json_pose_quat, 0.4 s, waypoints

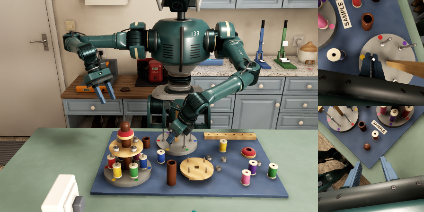R 382 -313 190, 27 39 -88, 82 -57 0, 45. L 495 -53 67, -25 -44 -86, -87 50 0, 5. Base. Camera 1435 -65 643, -91 -3 -42, -3 100 -1
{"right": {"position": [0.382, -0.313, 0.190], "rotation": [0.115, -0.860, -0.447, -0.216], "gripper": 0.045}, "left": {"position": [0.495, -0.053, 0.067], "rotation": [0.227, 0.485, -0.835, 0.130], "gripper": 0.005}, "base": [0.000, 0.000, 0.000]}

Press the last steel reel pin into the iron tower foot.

{"right": {"rotation": [0.115, -0.860, -0.447, -0.215]}, "left": {"position": [0.494, -0.052, 0.054], "rotation": [0.227, 0.487, -0.833, 0.130], "gripper": 0.000}, "base": [0.000, 0.000, 0.001]}
